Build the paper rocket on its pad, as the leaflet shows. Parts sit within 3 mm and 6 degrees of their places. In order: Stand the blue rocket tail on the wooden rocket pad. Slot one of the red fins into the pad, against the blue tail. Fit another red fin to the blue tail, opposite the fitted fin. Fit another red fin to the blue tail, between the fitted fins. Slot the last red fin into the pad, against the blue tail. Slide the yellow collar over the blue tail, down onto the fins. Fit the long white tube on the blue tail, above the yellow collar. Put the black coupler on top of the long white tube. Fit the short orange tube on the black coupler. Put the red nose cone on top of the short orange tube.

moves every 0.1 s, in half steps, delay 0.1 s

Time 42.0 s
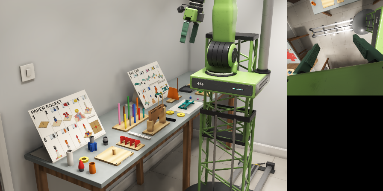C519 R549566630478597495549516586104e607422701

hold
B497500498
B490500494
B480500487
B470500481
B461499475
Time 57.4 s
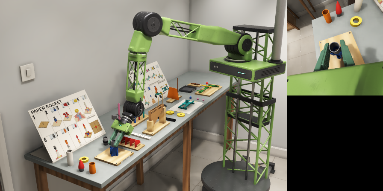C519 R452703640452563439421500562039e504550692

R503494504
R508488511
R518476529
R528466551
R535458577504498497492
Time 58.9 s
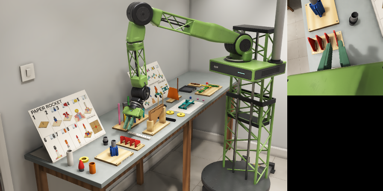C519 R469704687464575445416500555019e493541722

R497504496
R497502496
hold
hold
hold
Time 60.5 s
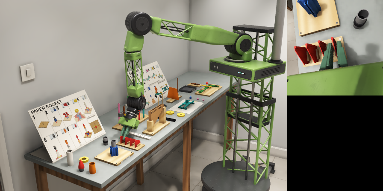C519 R463715679464575445416500554012e492552716

hold
R500500500500500500496
hold
hold
hold
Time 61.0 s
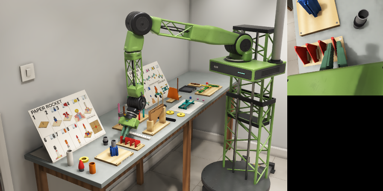C519 R463715679464575445416500554011e492552716

R500500500500500500489
hold
hold
hold
hold
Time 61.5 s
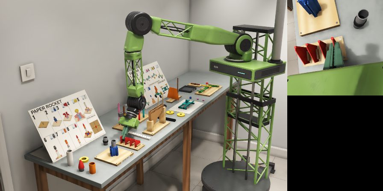C519 R463715679464576445416500554001e492552716

hold
R500494500
R500482500
R499462494
R497440484
R493436456
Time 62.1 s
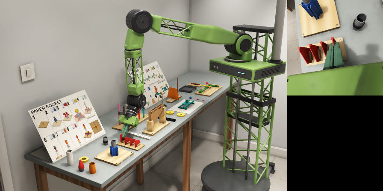C519 R463709678464575445416500554001e495544716

R489444421
R485458395
R485466391
R487482411
R491510443
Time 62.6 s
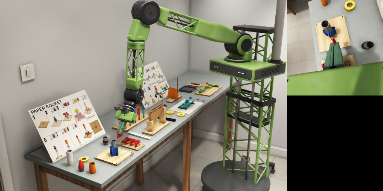C519 R460696655465576445416500554001e505536700

R495528473
R496526491
R502514498
R502506500
hold
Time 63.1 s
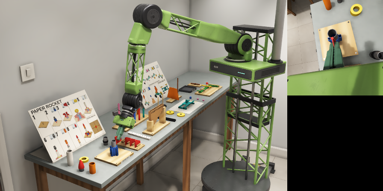C519 R459701649464575445416500554001e505541697

hold
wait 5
R498502500500496500500
R498506500
R498506500
R500506498
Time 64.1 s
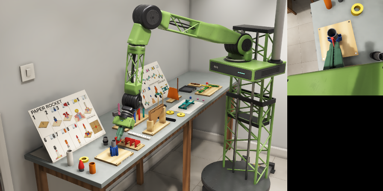C519 R458702649465575444415500553001e504542698

R500508500
R500512500
R500512500
R500512500
R500512500
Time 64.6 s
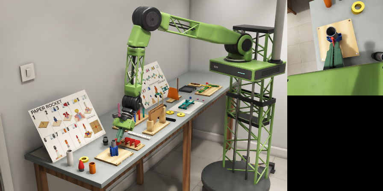C519 R458705649465575444415500553001e503545697

R500510500
R500510500
R500510500
R500512500500502500500
R500510500
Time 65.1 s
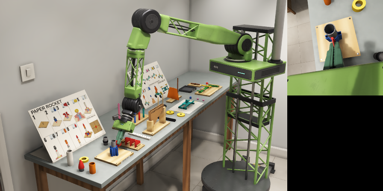C519 R458708649465576445415500553001e503547697

R502510500
R502510500
R500512500
R500512500500502500500
R500512500
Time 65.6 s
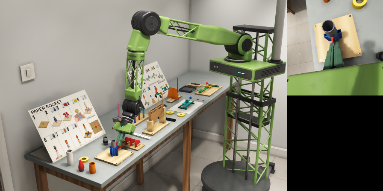C519 R458711649465576445416500554001e502550696

R500510500
R500510500
R500508500
hold
hold
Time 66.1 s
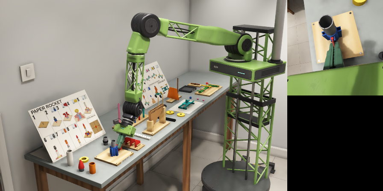C519 R459713649464576445416500554001e502552695

R500500500500500500510
hold
hold
hold
R500498502
R504490507
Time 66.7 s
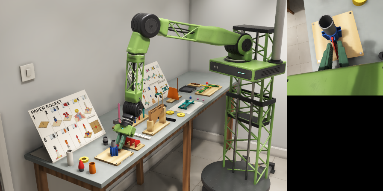C519 R459713649464576445416500554016e502552696

R509482515502502498500
R518470527500502492500
R523464536499500486500
R520472531500498480500
R518484521501494473500
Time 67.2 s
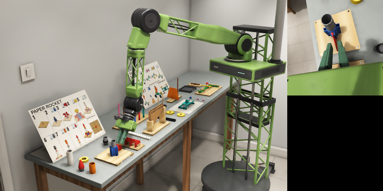C519 R462706656470578445417506555016e502543701

R517492513502492471500
R513492516505494475500
R513492516510494478500
R513496516512494479500
R511496516515494483500
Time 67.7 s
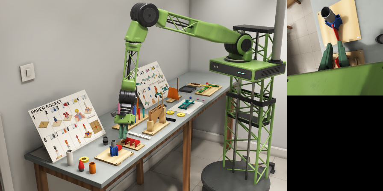C519 R467704660492585448417523551016e501538706

R509496517517494484500
R510496518520494488500
R508496519521496492500
R508494519521496494500
R508494519524496495500
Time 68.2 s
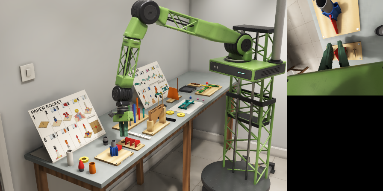C519 R469703665504593464417523551016e503535705

R506496521524498499500
R506496521523498502500
R504496520521498502500
R504496520519500504500
R504494520519500504503
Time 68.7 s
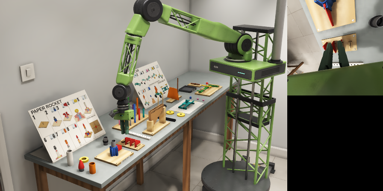C519 R470701670504598483416513553016e507532701

R505492524520500506503
R505492527518500507503
R507504525515500503500
R507522523510500500500
R505530515506500499500
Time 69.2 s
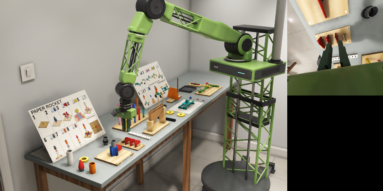C519 R472701676500600498416501554019e508531698

R504520507
R500510502
R500508500
hold
hold
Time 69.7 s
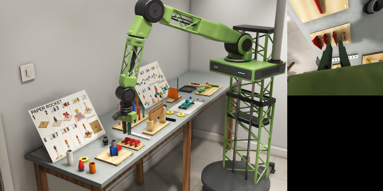C519 R472705678500600500416500555019e507534698

hold
hold
R500514500
R500530500500500500494
R500546500
R500550500500500500495
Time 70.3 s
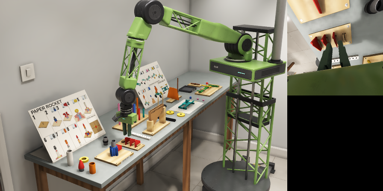C519 R472711678500600500416500555013e506539697

R500540500
R500524500
R500510500
hold
hold
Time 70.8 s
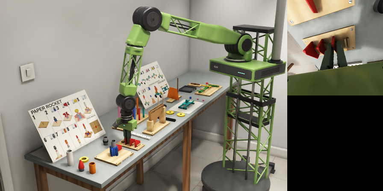C519 R472717678500600500416500554011e504544696

hold
R500498500500500500489
R500500500
hold
hold
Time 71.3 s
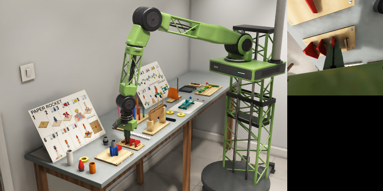C519 R472717678500600500416500554001e504544696

R500498500
R500488500
R500474498500498500500
R496452491500488500500
R490436482500474500500
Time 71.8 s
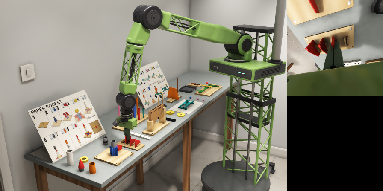C519 R472712677500600500414500551001e506539696

R484444472502456500500
R481462465502440500500
R481478465500434500500
R484484469498434500500
R484486471500434500500
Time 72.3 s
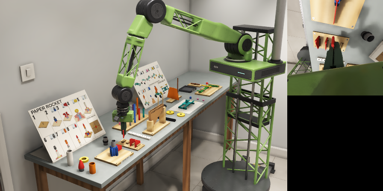C519 R467701669500600500400500500001e510534694

R484488471500434500500
R484488471500434500500
R486488472500432500500
R486486470500432500500
R484486472500434500500
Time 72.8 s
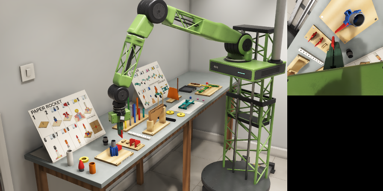C519 R463698661500600500419500441001e511534690

R484488472500434500500
R484488472498432500500
R484486471498432500500
R484486471500434500500
R486488470500434500500
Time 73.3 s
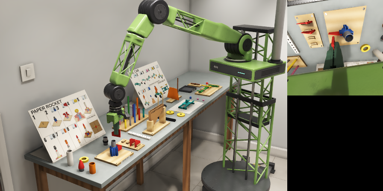C519 R459694653500600500470500405001e513535688

R486488470500432500500
R484486472500432500500
R484486472500434500500
R484486472500434500500
R484488471498434502500
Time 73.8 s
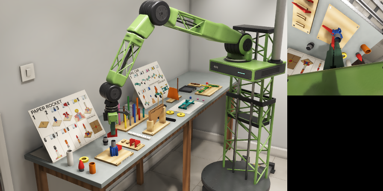C519 R455691645500600500532500405001e514536685

R483490467500434500500
R483498465500434500500
R486522470500436500500
R490548480500444500500
R492560489500466500500
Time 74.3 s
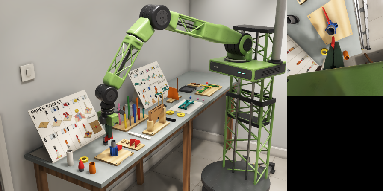C519 R451694637500600500580500440001e513544681

R497556496498484500500
R500540502
R500524502
R500512500
hold
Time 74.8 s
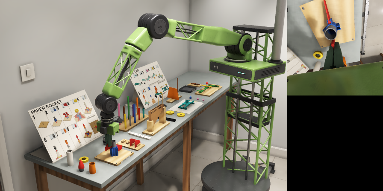C519 R451704637500600499584499445001e511552680

hold
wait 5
R500502500
R500506500
R500506500
R500506500
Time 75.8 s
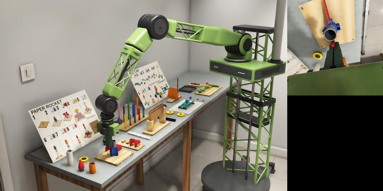C519 R451705637500600499584500445001e511553680

R500508500
R500512500
R500512500
R500512500
R500512502
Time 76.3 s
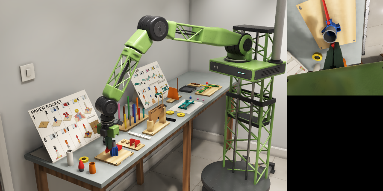C519 R451708637500600499584500445001e511555680

R500512502
R500510500
R500510498
R500510500
R500510500
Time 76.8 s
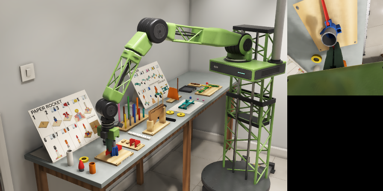C519 R451711637500600499584500445001e510558679

R500510500
R500510500
R500510500
R500512500
R500512500
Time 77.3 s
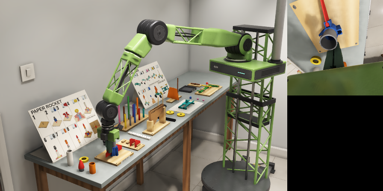C519 R451713637500600499584500445001e510560679

R500512500
R500510500
R500508500
hold
R500502500
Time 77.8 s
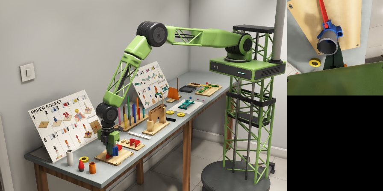C519 R451716637500600499584500445001e510562679

hold
hold
R500502500500500500510
hold
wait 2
R500494500
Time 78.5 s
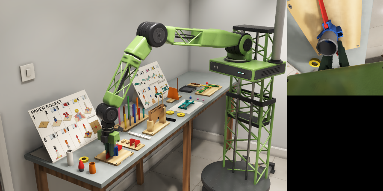C519 R451716637500600500584500445016e510562679

R500484500
R500464500
R500444500
R500430502
R500420502
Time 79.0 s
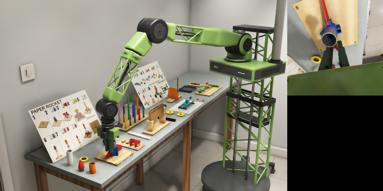C519 R451707637500600499584500445016e511552680

R513424516
R530434537
R546460560
R560494578
R570518588502500500500
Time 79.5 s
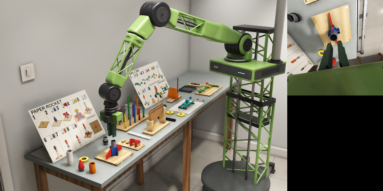C519 R458691647500600499584500445016e515533686

R573526590
R568526587
R565528583
R552534565
R529540535
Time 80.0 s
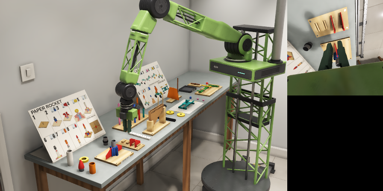C519 R477698670500600500584500445016e513528693

R511538512
R503526504
R500512500
hold
R498502498
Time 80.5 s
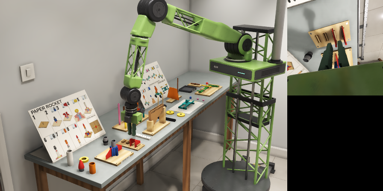C519 R479705673500600500584500445016e511532692

hold
hold
hold
R500510500
R500520500
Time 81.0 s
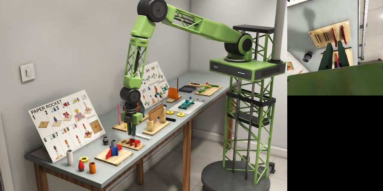C519 R479706673500600500584500445016e511533692

R500534500
R500542502500500500496
R500542502
R498534500500500500497
R500522500
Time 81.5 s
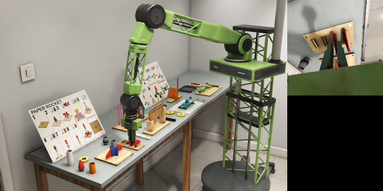C519 R479716673500600500584500445011e508542691

R500514498
R500506500
hold
hold
hold
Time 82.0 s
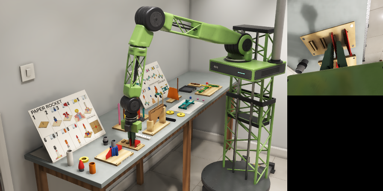C519 R479717673500600500584500445011e508544691

R500500500500500500489
hold
hold
hold
R500498500
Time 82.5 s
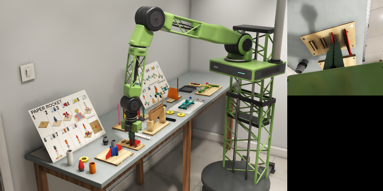C519 R479717673500600500584500445001e508543691

R500488498
R497474494500502500500
R493456483500512500500
R486444470500526500500
R483450465500544500500
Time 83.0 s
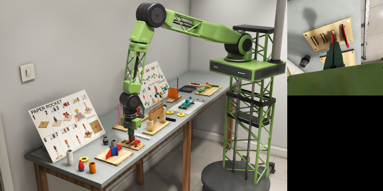C519 R477709670500600500578500437001e510537690

R482462463500558500500
R483472465500564500500
R485476464500564500500
R485480464500562500500
R482480463500564500500
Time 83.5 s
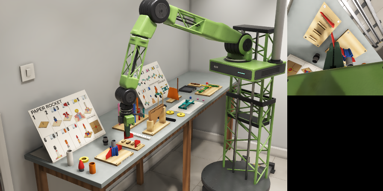C519 R473701660500600500531500405001e514533687

R482484463498564500500
R482486461498564500500
R482490461500564500500
R482492459500564500500
R478498449500562500500
